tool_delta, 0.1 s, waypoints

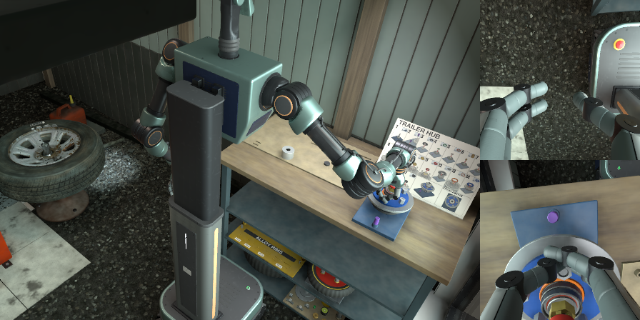R 634 1050 1130, 0 100 0, -76 0 65, 0, tips 0 1 140, 12 -9 139, -12 15 148. L -235 1369 1433, -11 99 6, 73 12 -67, 30, tips 0 24 145, 12 -23 147, -12 -23 147. Base. Camera 2028, 4 62 79, 100 -6 0

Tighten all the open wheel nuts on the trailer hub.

R495498484499499500500t500496500i500506501m500503499 L500500500501499501501t500500500i500500500m500500500 B500500500
